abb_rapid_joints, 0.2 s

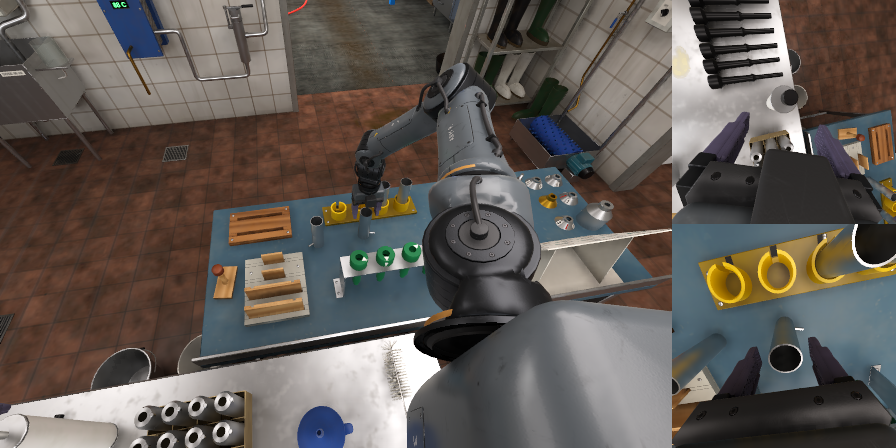R joints 73 98 -129 77 -35 13 -31, 147 -720 136, 0 0 -100, -96 -29 0, 66. L joints 45 -15 -18 77 7 -98 14, 667 -1 425, 40 -14 -91, -7 -99 12, 94. Torso joints 630. Base. Head -83 54. Camera 169 -73 934, 7 -59 -80, -99 -12 0
T_ROB_R: MoveAbsJ [73.2,97.7,-129.0,77.4,-35.4,12.7,-31.2], vmax, fine, tool0;
T_ROB_R: g_MoveTo 66.3;
T_ROB_L: MoveAbsJ [44.6,-14.6,-18.1,76.8,7.4,-98.2,13.7], vmax, fine, tool0;
T_ROB_L: g_MoveTo 94.0;
Set_torso [630.1];
Set_base [0.0,0.0,0.0];
Set_head [-82.9,53.6];

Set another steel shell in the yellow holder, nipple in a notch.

T_ROB_R: MoveAbsJ [67.5,93.6,-130.4,75.2,-28.3,14.7,-26.8], vmax, fine, tool0;
T_ROB_R: g_MoveTo 28.3;
T_ROB_L: MoveAbsJ [44.5,-14.6,-18.1,76.8,7.4,-98.0,13.7], vmax, fine, tool0;
Set_torso [631.3];
Set_base [0.0,-0.1,0.0];
